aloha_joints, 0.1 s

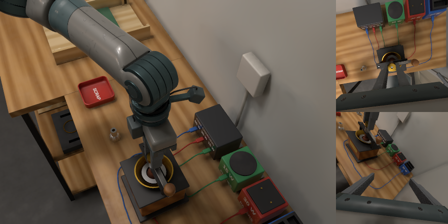R joints -4 2 10 115 30 -68 114, 579 -232 164, 71 31 -63, 65 -64 42, 128. L joints 61 15 -79 83 62 -89 -112, 613 22 185, 0 0 -100, 4 -100 0, 27. Torso joints 931. Camera 503 -313 831, 23 55 -80, 93 -36 2
[1.066, 0.254, -1.383, 1.441, 1.075, -1.552, -1.954, 0.21, -0.071, 0.030, 0.179, 2.009, 0.516, -1.183, 1.996, 1.00, 0.931]

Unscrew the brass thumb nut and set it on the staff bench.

[1.063, 0.253, -1.378, 1.439, 1.072, -1.557, -1.922, 0.00, -0.071, 0.030, 0.179, 2.009, 0.516, -1.184, 1.996, 1.00, 0.931]
